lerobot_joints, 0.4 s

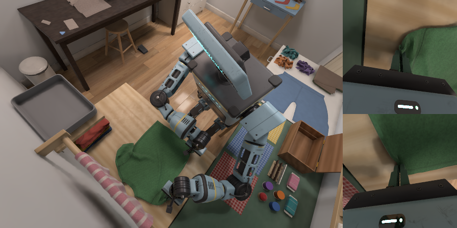R joints 96 -13 -93 93 67 -93 91, 303 156 774, 0 1 -100, 26 -97 -1, 5. L joints 69 37 -39 99 40 -96 52, 570 285 777, 27 6 -96, 28 -96 2, 4. Torso joints 373. Base. Camera 658 220 1709, -36 -32 -87, -82 56 14
{"right_j1.pos": 96.4, "right_j2.pos": -12.9, "right_j3.pos": -93.4, "right_j4.pos": 93.0, "right_j5.pos": 67.5, "right_j6.pos": -92.6, "right_j7.pos": 90.9, "right_grip.pos": 4, "left_j1.pos": 68.7, "left_j2.pos": 37.1, "left_j3.pos": -38.9, "left_j4.pos": 98.9, "left_j5.pos": 40.2, "left_j6.pos": -96.2, "left_j7.pos": 51.6, "left_grip.pos": 4, "t1.pos": 373.0, "forward.pos": 0.0, "left.pos": 0.0, "turn_left.pos": 0.0}

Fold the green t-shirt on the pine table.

{"right_j1.pos": 96.2, "right_j2.pos": -12.5, "right_j3.pos": -93.6, "right_j4.pos": 93.0, "right_j5.pos": 67.4, "right_j6.pos": -92.5, "right_j7.pos": 90.7, "right_grip.pos": 6, "left_j1.pos": 68.8, "left_j2.pos": 36.6, "left_j3.pos": -39.2, "left_j4.pos": 98.4, "left_j5.pos": 39.9, "left_j6.pos": -96.2, "left_j7.pos": 51.7, "left_grip.pos": 3, "t1.pos": 372.7, "forward.pos": 0.0, "left.pos": 0.0, "turn_left.pos": 0.0}
